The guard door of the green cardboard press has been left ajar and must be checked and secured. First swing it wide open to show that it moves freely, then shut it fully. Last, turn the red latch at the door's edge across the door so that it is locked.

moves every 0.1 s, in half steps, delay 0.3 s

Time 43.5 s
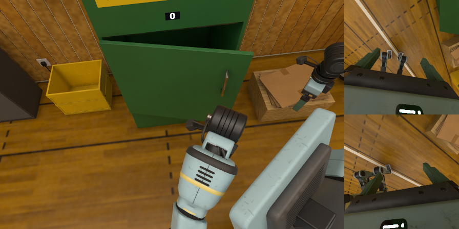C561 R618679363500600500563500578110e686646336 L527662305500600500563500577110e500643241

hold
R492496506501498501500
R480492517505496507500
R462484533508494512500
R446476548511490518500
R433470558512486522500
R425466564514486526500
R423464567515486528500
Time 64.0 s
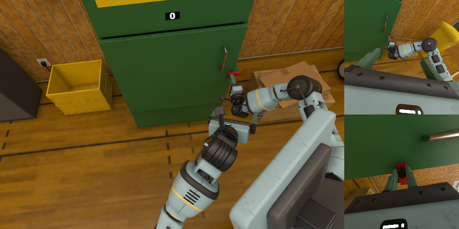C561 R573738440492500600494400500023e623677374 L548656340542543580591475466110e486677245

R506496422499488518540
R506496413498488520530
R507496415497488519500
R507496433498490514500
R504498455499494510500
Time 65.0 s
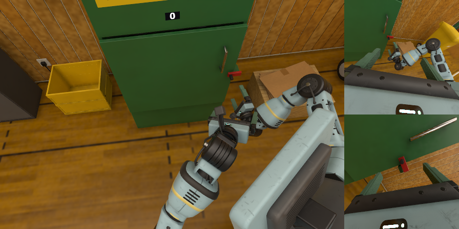C561 R575737412479500598515401503110e632677374 L548656340542543580591475466110e486677245

hold
hold
hold
hold
hold
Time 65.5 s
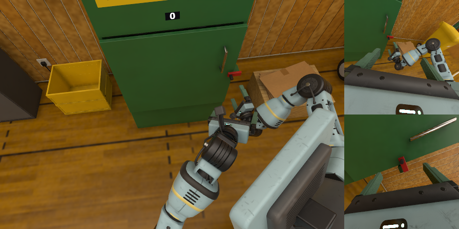C561 R575737412479500598515401503110e632677374 L548656340542543580591475466110e486677245

hold
hold
hold
hold
hold
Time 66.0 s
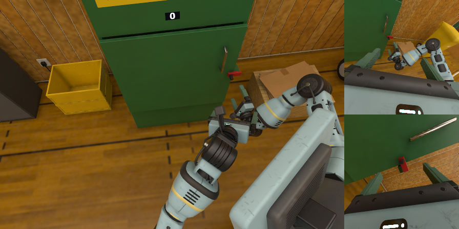C561 R575737412479500598515401503110e632677374 L548656340542543580591475466110e486677245

done
